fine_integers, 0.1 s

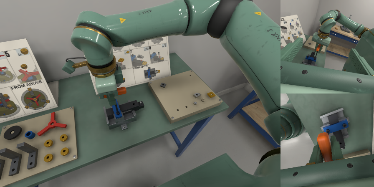R 409 -37 145, 0 0 -100, 99 -12 0, 17. L 393 228 355, 5 -100 -7, -99 -5 12, 110. Base. Head -21 50. Camera 129 -28 484, 60 -23 -76, -36 -93 0
40889,-3694,14477,-23476,-20875,101,1738,39338,22763,35460,13491,-11419,11236,11000,0,0,0,-3721,8699

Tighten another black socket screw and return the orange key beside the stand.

40925,-3660,14333,-24100,-20146,108,16,39366,22763,35459,13491,-11420,11237,11000,0,-3,-3,-3715,8701
